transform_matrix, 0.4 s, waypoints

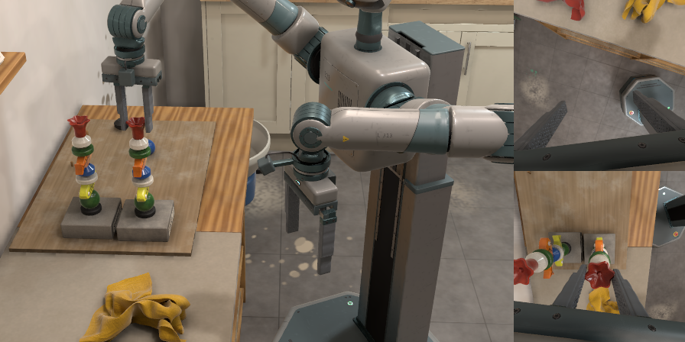R 631 -74 1175, 0 0 -100, -84 55 0, 49. L 444 479 1148, 0 0 -100, 0 -100 0, 128. Base. Camera 968 1493 2018, -33 -79 -52, -92 38 0
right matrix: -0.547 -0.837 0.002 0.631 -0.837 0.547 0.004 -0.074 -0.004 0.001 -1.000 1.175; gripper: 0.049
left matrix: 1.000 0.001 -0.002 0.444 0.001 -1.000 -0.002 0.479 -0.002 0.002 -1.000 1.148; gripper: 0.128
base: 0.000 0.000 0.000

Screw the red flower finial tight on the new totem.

right matrix: -0.547 -0.837 -0.005 0.631 -0.837 0.547 -0.004 -0.075 0.006 0.002 -1.000 1.177; gripper: 0.064
left matrix: 1.000 0.001 -0.001 0.443 0.001 -1.000 -0.001 0.478 -0.001 0.001 -1.000 1.148
